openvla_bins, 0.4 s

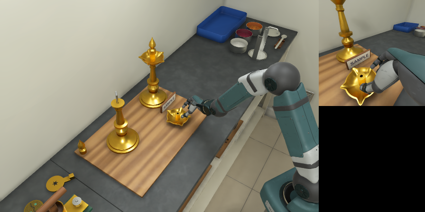R 117 22 1349, -63 49 60, 13 -70 70, 34, tips 15 12 125, 15 78 126, 7 44 74. Base. Camera 1045, 0 -71 -71

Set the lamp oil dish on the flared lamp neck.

116 138 140 128 126 126 63 128 132 128 128 122 128 128 128 128 128 128 128
